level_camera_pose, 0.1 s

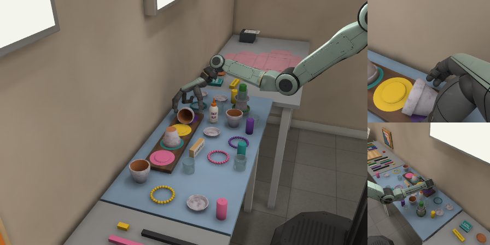R 13 807 1428, -9 88 -47, -98 1 20, 95, tips 19 -1 149, 31 113 150, 8 113 150, -14 48 79. Base. Camera 1699, 0 52 85, 100 1 0
R503702607491588453402501520095t500500500i500500500m500500500r500500500 B500500500

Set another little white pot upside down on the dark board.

R503704608487578439402500521095r500500499
